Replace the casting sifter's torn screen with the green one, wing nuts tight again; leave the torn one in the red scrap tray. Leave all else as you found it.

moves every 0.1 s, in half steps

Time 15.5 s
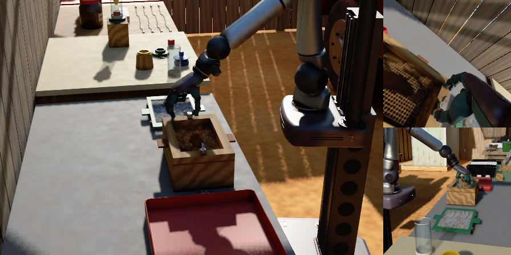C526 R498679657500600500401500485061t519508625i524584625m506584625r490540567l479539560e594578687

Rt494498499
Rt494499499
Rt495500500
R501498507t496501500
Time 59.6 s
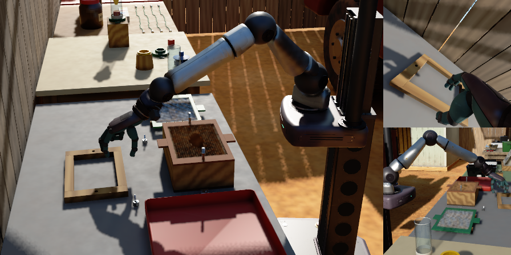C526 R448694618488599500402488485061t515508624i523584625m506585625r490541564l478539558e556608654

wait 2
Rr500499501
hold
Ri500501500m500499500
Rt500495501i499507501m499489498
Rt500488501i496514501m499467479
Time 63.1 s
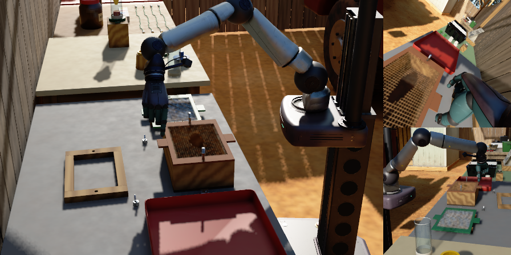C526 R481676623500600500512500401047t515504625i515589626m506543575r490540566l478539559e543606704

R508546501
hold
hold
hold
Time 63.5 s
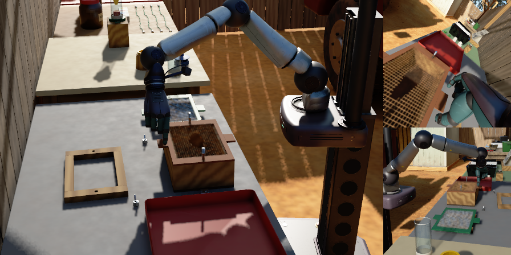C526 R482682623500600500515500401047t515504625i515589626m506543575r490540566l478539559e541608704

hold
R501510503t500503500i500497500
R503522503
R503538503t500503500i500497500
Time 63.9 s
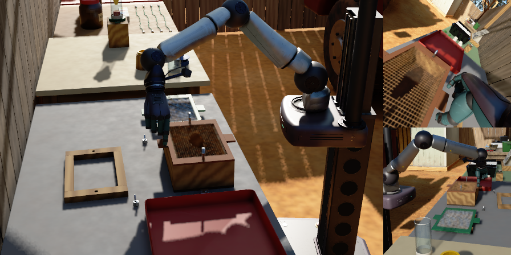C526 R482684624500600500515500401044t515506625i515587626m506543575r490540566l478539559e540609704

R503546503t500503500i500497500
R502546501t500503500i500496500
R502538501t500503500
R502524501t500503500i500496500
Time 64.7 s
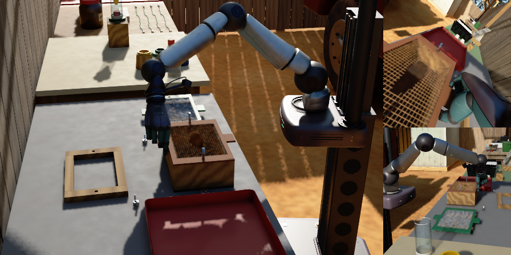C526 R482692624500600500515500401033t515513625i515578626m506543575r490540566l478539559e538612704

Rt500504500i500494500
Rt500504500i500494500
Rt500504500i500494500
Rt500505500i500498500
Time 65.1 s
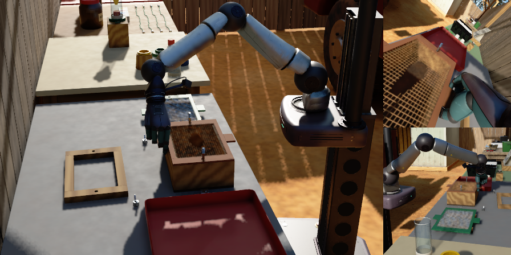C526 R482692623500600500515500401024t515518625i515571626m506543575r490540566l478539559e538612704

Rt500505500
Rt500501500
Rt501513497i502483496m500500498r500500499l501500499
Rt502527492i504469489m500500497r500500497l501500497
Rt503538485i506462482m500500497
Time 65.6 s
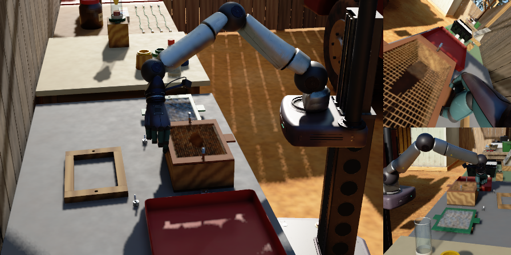C526 R482692623500600500515500401017t515523624i515566624m506543573r490540565l479539558e538612704

Rt504536486i507466484m500500497r500500497l501500497
Rt503533488i505470487m500500497r500500497
Ri505471488m500500497l500500498
Rm500500497r500500497l500500498
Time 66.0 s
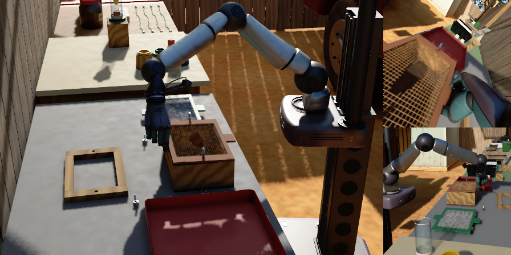C526 R482692623500600500515500401012t516526623i517563623m506544569r490540561l479539555e538612704

Rm500502508
hold
Rt503532488m500502509
Rm500503509
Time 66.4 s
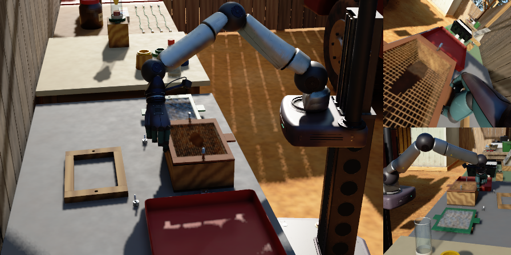C526 R482692623500600500515500401013t516526623i516563623m506545575r490540559l479539553e538612704

Rm499504509
Rm499504509
Rm499504509
hold
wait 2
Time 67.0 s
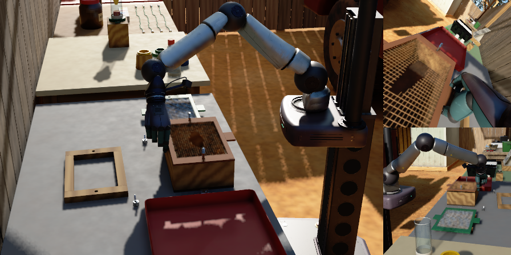C526 R482692623500600500515500401013t516527622i516564624m507545578r490540559l479539553e538612704

R502494501498498499500
R502488501494500498500
R502476501
R502462501494500498500
R502446501
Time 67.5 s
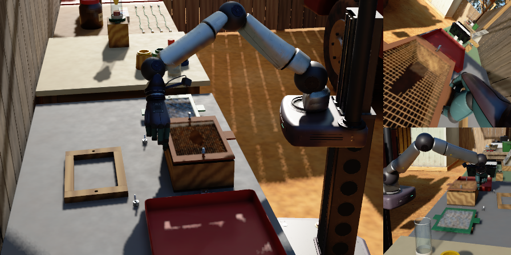C526 R482690623500600498515498401013t515527622i516565624m507545578r490540559l479539553e539611705

R502436501
R501432503500500500500
R501438503
R503456503
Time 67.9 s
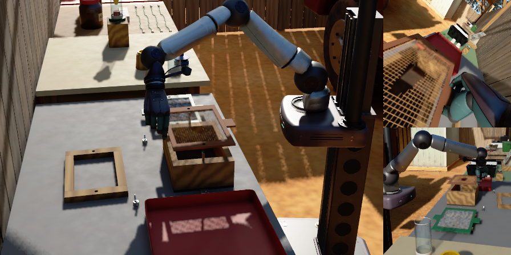C526 R482680623500600497515497401013t515527622i516565624m506546578r490540559l479539553e541608705

R504476502
hold
hold
hold
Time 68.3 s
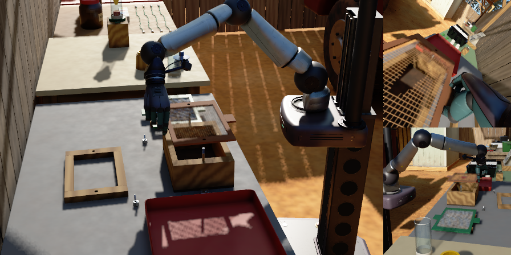C526 R482677623500600497515497401013t515527622i516565624m506546578r490540559l479539553e542607705

R507492488
R514488471501502498500
R522484453501510498500
R527486444502520501500
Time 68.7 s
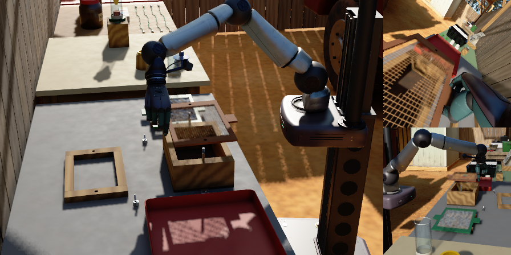C526 R483676619500600497513497401013t515527622i516565624m506546578r490540559l479539553e542606703

R531490439501532503500
R531494439503540503500
R530496437503546503500
R529498439503548503500
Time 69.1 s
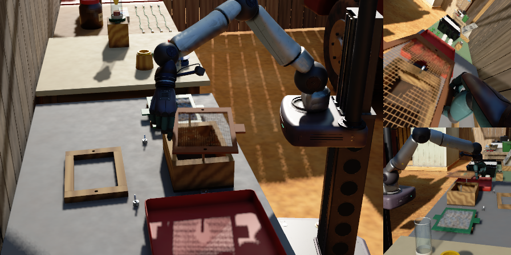C526 R488675610498600499494499400013t515527622i516565624m506546578r490540559l479539553e548600697

R529498439502548505500
R529498439502548505500
R529496439502548505500
R529496439500548504500
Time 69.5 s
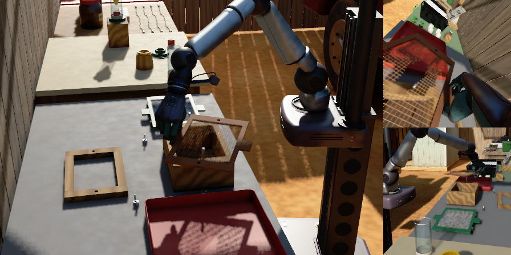C526 R492676599496600502468500405013t515527622i516565624m506546578r490540559l479539553e556594687

R529496439500548504500
R530496437500548504500
R530496437502548505500
R530496437502548505500
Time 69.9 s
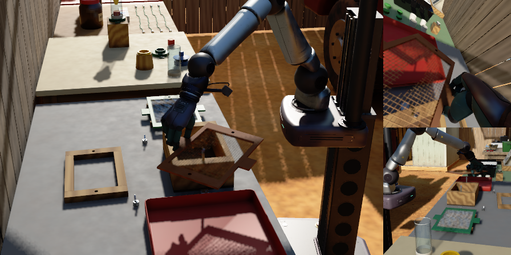C526 R496676589494600504444500417013t515527622i516565624m506546578r490540559l479539553e566590674

R528496436502548505500
R528496436502550505500
R528500436500550504500
R531508435500550504500
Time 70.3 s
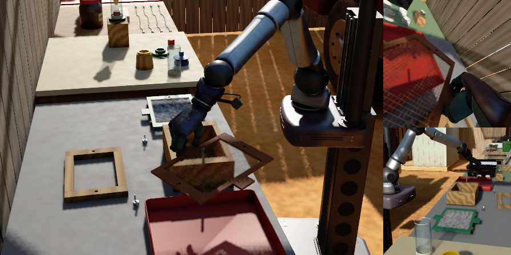C526 R500676579493599508424500435013t515527622i516565624m506546578r490540559l479539553e576591659

R533520431500548504500
R534532427502548505500
R536548424502548505500
R536558422502548505500
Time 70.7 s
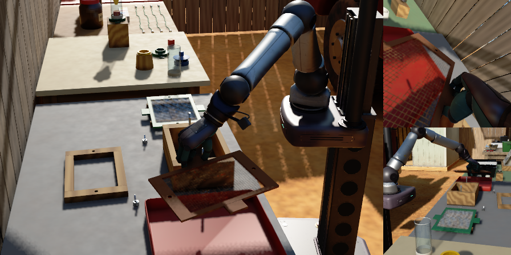C526 R504680569493599510411499454013t515527622i516565624m506546578r490540559l479539553e583599643

R536564424502546505500
R533562429500542504500
R527552444500534504500
R521538459498524504500
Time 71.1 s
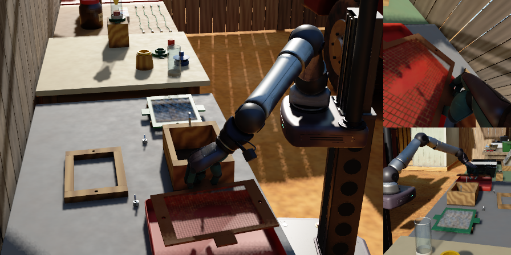C526 R510691556493599514402496480013t515527622i516565624m506546578r490540559l479539553e587613628

R512522477499514502500
hold
hold
hold
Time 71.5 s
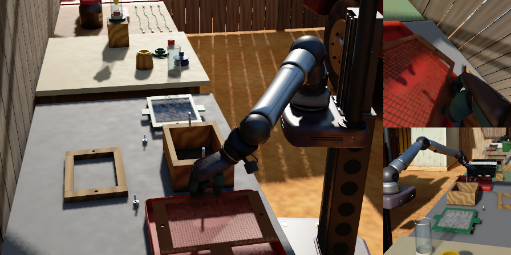C526 R511694553493599515401495486013t515527622i516565624m506546578r490540559l479539553e587618625

hold
R504514502497500501500
R504532500496502500500
R504552500
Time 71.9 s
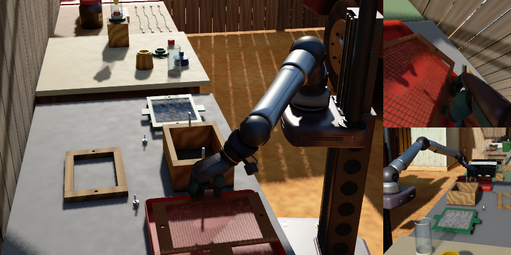C526 R511696553493599514401495486013t515527622i516565624m506546578r490540559l479539553e587618624

R504560500
R504556502
R503544503
R501526503
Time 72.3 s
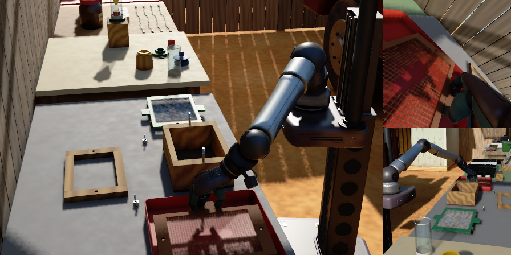C526 R512705553494599513401495487013t515527622i516565624m506546578r490540559l479539553e587622622

hold
hold
hold
hold
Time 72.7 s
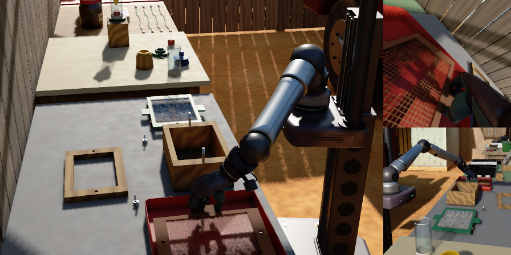C526 R512707553493599513401495487013t515527622i516565624m506546578r490540559l479539553e587623622

R501500503500500500500t502516496i502483495m500500502
Rt501500500i500499500m500501501
Rt500498500i500501500
Rt500498500i500503500
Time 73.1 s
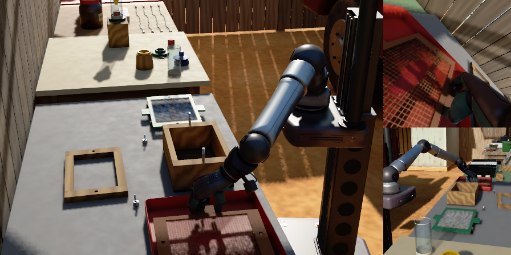C526 R512707553493599514401495487018t515523623i516567624m507546578r490540559l479539553e587623622

R504498502t500491501i500510501m500499500r500500502l500500502
Rt500479501i499523501m500499498l500500503
Rt500477500i499523500m500498497r500500502l500500503
Ri499516499m500498497r500500502l500500504
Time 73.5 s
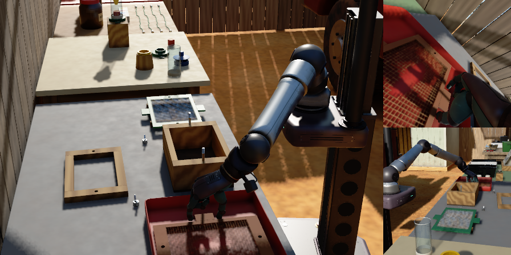C526 R512707553493599513401495487048t515504624i515589626m507545577r490540561l479539556e587623622

Rt500498500i500502500r500500502l501499502
R501496503t500504501i500496501r500500502l500500502
R501480503t500505501r500500502
R501458503i500498500r500500502l500500501
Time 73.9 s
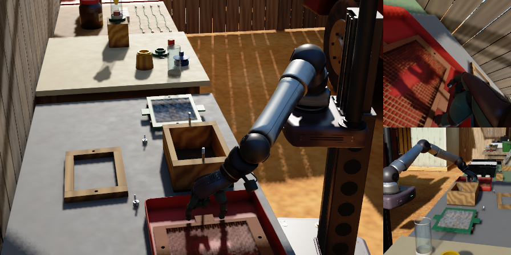C526 R512707553494599513401495487049t515503624i515590626m507544575r490539564l478539559e587623622

R500426504
R498404510500498500500r500501501
R491394533500490500500r500501501
R484398560500484500500
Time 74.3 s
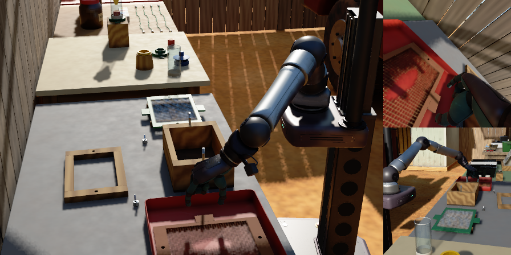C526 R512696553493599513401495486048t515504625i515589626m507544575r490540565l479539559e587616626

R474396595499474497500
R469394619499468497500
R462402640500462496500
R457418651500460496500
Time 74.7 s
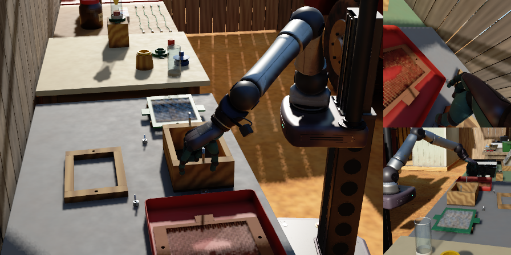C526 R506678570493599512405496470048t515504625i515589626m507544575r490540566l479539559e587598642

R455446663498456495500
R452468670498454495500
R452484675497454497500
R452492675499454497500e474462632
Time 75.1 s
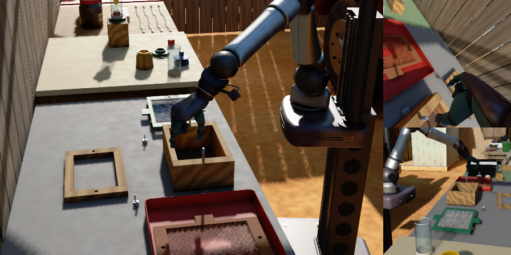C526 R500671593493599509413499451048t515504625i515589626m507544575r490540566l479539559e583586665

R454494669499454497500e478474616
R454496665499456497500e476484607
R452496664500456496500e471492603
R451496668500454496500e465500600
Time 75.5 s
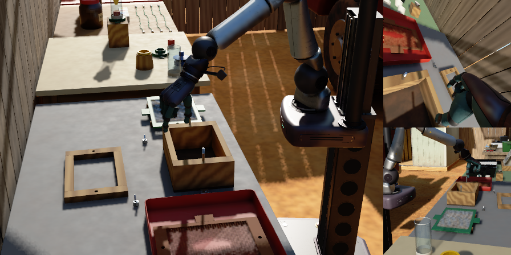C526 R491671623493600507430500429048t515504625i515589626m507544575r490540566l479539559e580582684

R448496673498452495500
R448496680497452497500
R447502682497452497500
R447510682497452497500
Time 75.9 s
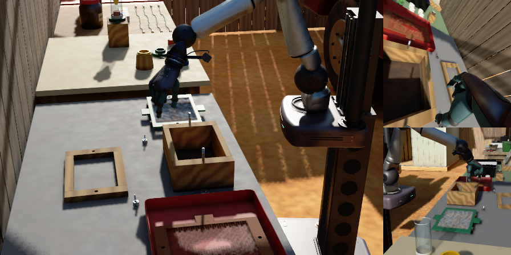C526 R483671650495600505450501413048t515504625i515589626m507544575r490540566l479539559e573584699

R449528678498452495500
R450546674498452495500
R453564669498454495500
R453574667499456497500
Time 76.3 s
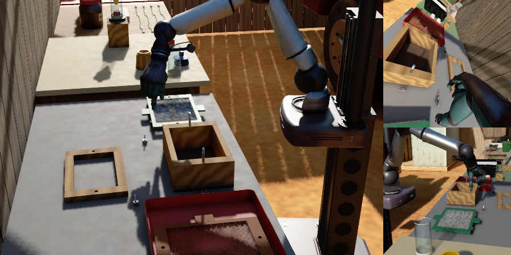C526 R474677677497600502475501403048t515504625i515589626m507544575r490540566l479539559e561592712

R454580665499456497500
R455582663499456497500
R459578654500458496500
R463572638500464496500
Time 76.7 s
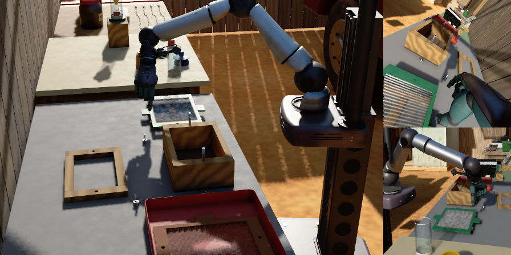C526 R468688700498600501496500400048t515504625i515589626m507544575r490540566l479539559e547608725

R471558613500470496500
R478544586501478498500
R486530555501484498500
R494516530
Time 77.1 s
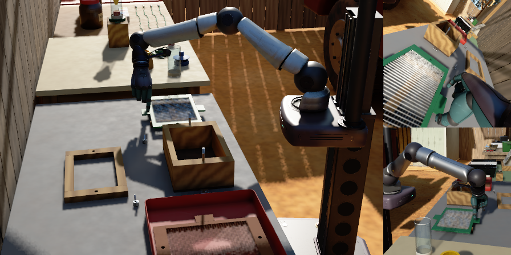C526 R462698719500600500513500401048t515504625i515589626m507544575r490540566l479539559e539623731

hold
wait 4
R501498498
hold
hold
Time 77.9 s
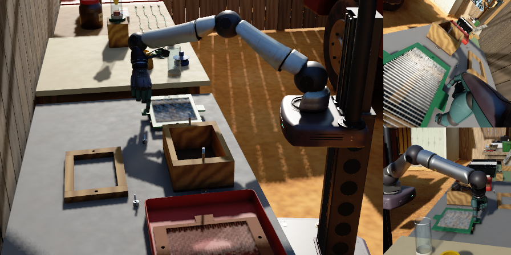C526 R462699721500600500515500401048t515504625i515589626m507544575r490540566l479539559e538626731

R501516498t500504500i500496500
R501536498
R503552499t500504500i500496500
R503552499t500504500i500496500
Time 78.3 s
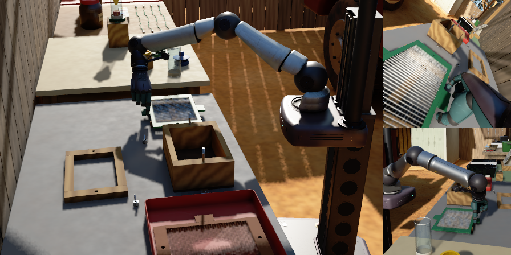C526 R462703720500600500515500401042t515508625i515585626m507544575r490540566l479539559e537627731

R503536499i500495500
R503520499t500503500i500495500
R502506501t500503500i500495500
Rt500503500i500495500
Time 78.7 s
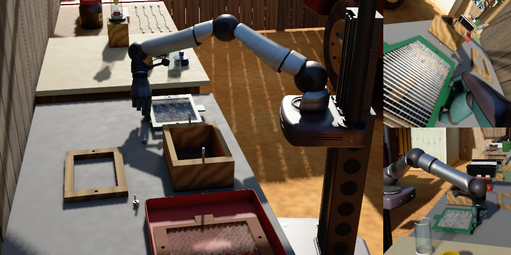C526 R462708720500600500515500401035t515512625i515579626m507544575r490540566l479539559e536629732

Rt501503500i500495500
Rt501504500i500495500
Rt500504500i500495500
Rt500504500i500495500
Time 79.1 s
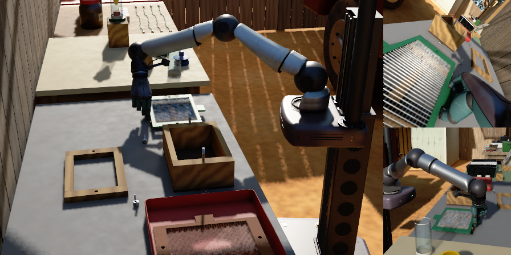C526 R462708720500600500515500401029t515515625i515574626m507544575r490540566l479539559e536629732

Rt500505500i500494500
Rt499500500i500499500
Rt501514497i502486496m500500498r500500499l500500499
Rt502529492i504472490m500500497r500500497l501500497
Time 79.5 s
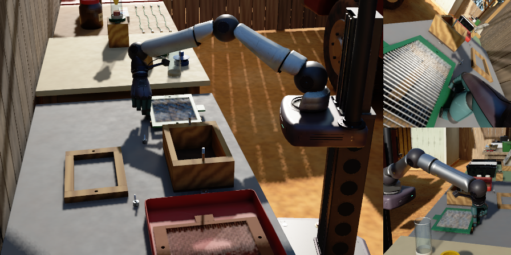C526 R462708720500600500515500401020t515520624i516567625m507544573r490540565l478539559e536629732

Rt504539486i506464484m500500497
Ri505469486m500500497r500500497l501501497
Ri505472488m500500497r500500497
Rt502531489i505473489m500500497l500500498
Rm500500497r499500497l500500498
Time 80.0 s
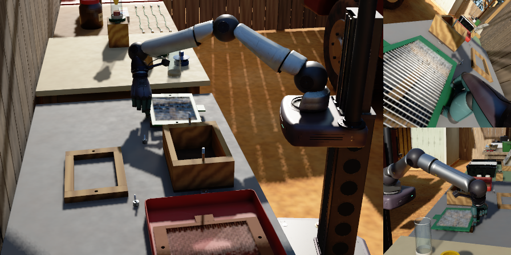C526 R462708720500600500515500401012t516526622i516562622m507544570r491540561l479540555e536629732

hold
Rm500500497r500501497l500501498
hold
Rm500501508
Rm500501508
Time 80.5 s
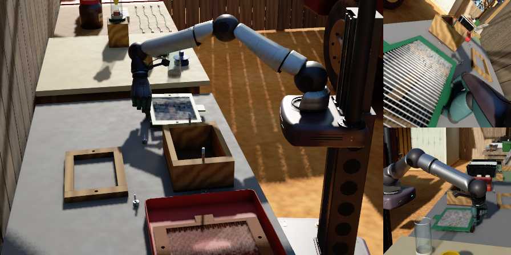C526 R462708720500600500515500401013t516526622i516562622m507545567r490541557l479540552e536629732

Rm500502508
Rt504531489m500503509
Rm499503509
Ri505471488m499503509
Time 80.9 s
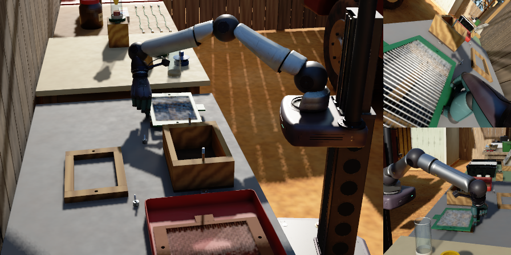C526 R462708720500600500515500401013t515526622i516563623m507546576r490541557l479540552e536629732

Rm498504509
hold
hold
hold
hold
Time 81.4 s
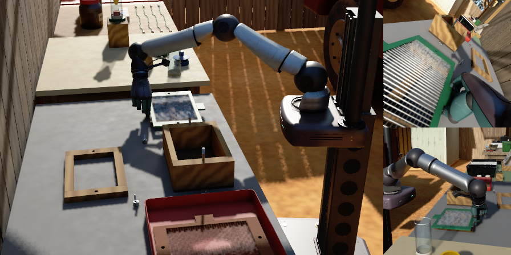C526 R462708720500600500515500401014t515526622i516564623m506546577r490541557l479541552e536629732

hold
R504496500
hold
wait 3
R503480499
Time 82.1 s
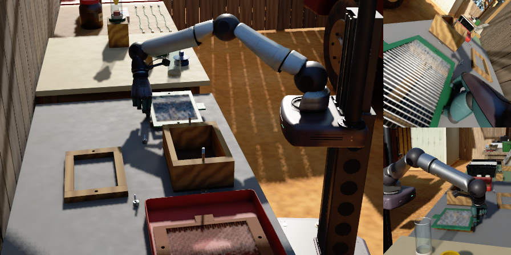C526 R462708720500600500515500401014t515526622i516564623m506546577r490541557l479540552e536629732

R502462494
R506436481498500499500
R510420461e512456477
R514402439495500496500e517446468
